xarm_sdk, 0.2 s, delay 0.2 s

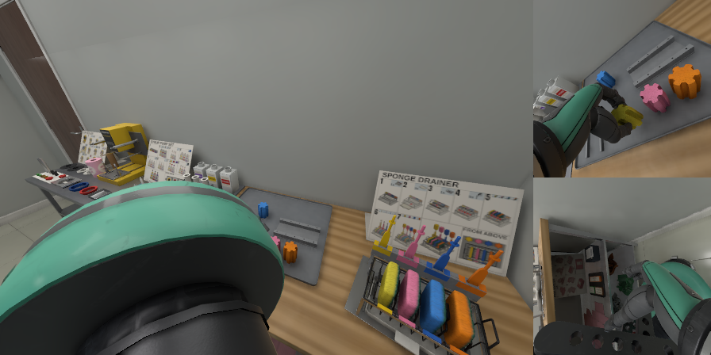R 73 -222 701, 55 83 -9, 57 -45 -69, 96, tips 15 -12 123, 21 106 124, 4 106 125, -13 107 122, -28 104 102. L 223 545 889, 4 4 -100, -74 -67 -6, 27, tips 16 -25 123, 23 -67 124, 6 -66 124, -10 -40 59, -21 -40 54. Base. Head 63 28. Camera 60 81 1421, 38 79 -49, 89 -45 -4
right.set_servo_cartesian([73.4, -222.0, 701.0, -97.2, -45.9, -28.3])
right.set_gripper_position(850)
right.move_thumb(15.0, -12.1, 123.0)
right.move_index(21.1, 105.7, 124.2)
right.move_middle(4.0, 106.4, 125.3)
right.move_ring(-12.5, 106.7, 121.6)
right.move_little(-28.2, 104.4, 102.2)
left.set_servo_cartesian([222.8, 544.5, 889.2, -176.6, -0.1, -48.1])
left.set_gripper_position(236)
left.move_thumb(15.6, -24.8, 123.4)
left.move_index(22.7, -66.6, 124.4)
left.move_middle(6.3, -66.3, 124.1)
left.move_ring(-9.6, -39.9, 59.4)
left.move_little(-21.1, -39.7, 54.1)
base.move(0.0, 0.0, 0.0)
head.move(62.9, 28.0)

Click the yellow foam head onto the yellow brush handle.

right.set_servo_cartesian([73.3, -221.9, 701.0, -97.2, -45.9, -28.3])
right.move_thumb(14.9, -12.0, 123.1)
right.move_index(21.1, 105.6, 124.3)
right.move_middle(3.9, 106.3, 125.3)
right.move_ring(-12.6, 106.7, 121.6)
right.move_little(-28.2, 104.3, 102.2)
left.set_servo_cartesian([252.4, 521.8, 988.1, -177.0, -0.3, -46.8])
left.set_gripper_position(81)
left.move_thumb(17.6, -53.5, 113.4)
left.move_index(21.6, -52.4, 120.3)
left.move_middle(6.0, -52.1, 119.1)
left.move_ring(-9.7, -40.0, 58.2)
left.move_little(-21.1, -40.7, 52.1)
base.move(0.0, -0.1, 0.0)
head.move(62.8, 28.0)
